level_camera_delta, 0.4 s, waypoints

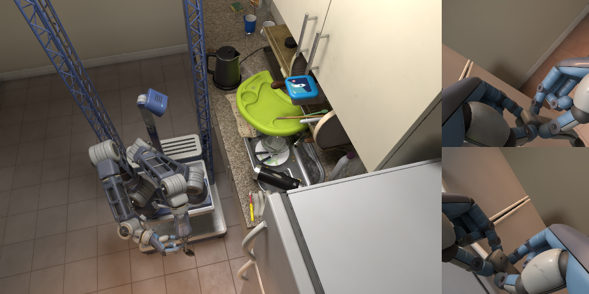R -168 1166 330, 97 6 23, 23 -13 -96, 7, tips 13 26 105, 13 54 106, 6 36 63, -9 34 55. L -155 1143 335, 5 98 -20, -27 20 94, 7, tips 14 -26 104, 13 -52 105, 5 -38 52, -8 -36 47. Camera 2238, -1 84 55, 100 1 0

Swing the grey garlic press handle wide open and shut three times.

R500501499500495501493t505537480i508464478m500500497r500500498 L500499500500500500493t501485495i502513495m500500501r500500500
